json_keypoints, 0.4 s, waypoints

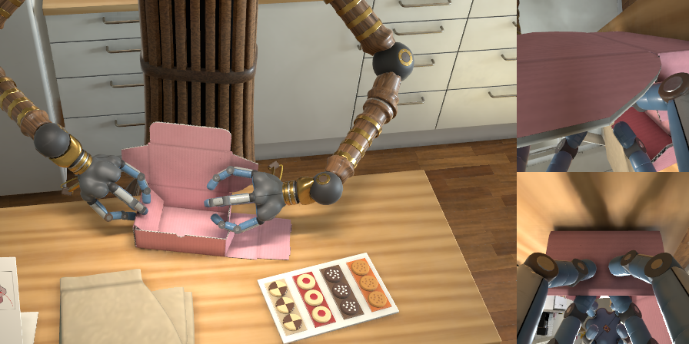R 581 -82 934, 2 67 -74, -70 54 47, 31, tips 0 -25 179, 26 -3 180, -1 26 180, -26 1 180. L 577 118 966, -1 -95 -30, -67 23 -70, 53, tips 0 31 175, 42 0 179, 0 -42 178, -36 -4 177. Base. Camera 1837 226 2365, -70 0 -71, -5 100 5
{"right": {"points": [579.1, -162.3, 1022.4, 598.9, -95.5, 921.5, 563.4, -67.9, 945.7], "thumb": [0.0, -24.6, 178.9], "index": [26.0, -2.6, 179.8], "middle": [-0.8, 26.0, 179.6], "ring": [-26.5, 1.0, 179.7]}, "left": {"points": [578.4, 232.6, 1001.8, 552.6, 126.5, 940.1, 601.8, 109.8, 991.4], "thumb": [0.0, 30.9, 174.9], "index": [41.8, -0.3, 178.7], "middle": [-0.2, -41.6, 178.4], "ring": [-36.4, -3.8, 177.3]}, "base": [0.0, 0.0, 0.000]}

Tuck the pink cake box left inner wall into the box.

{"right": {"points": [579.2, -191.1, 997.6, 595.3, -94.6, 925.7, 569.0, -80.3, 948.8], "thumb": [0.0, -24.3, 178.4], "index": [18.1, 4.0, 176.8], "middle": [1.1, 21.7, 177.5], "ring": [-23.3, -1.3, 178.3]}, "left": {"points": [576.6, 231.8, 991.5, 547.1, 125.7, 928.1, 602.8, 107.5, 987.5], "thumb": [0.0, 41.8, 178.3], "index": [41.0, -0.3, 178.9], "middle": [-0.2, -41.0, 178.4], "ring": [-41.6, -0.2, 178.6]}, "base": [0.1, 0.1, 0.000]}
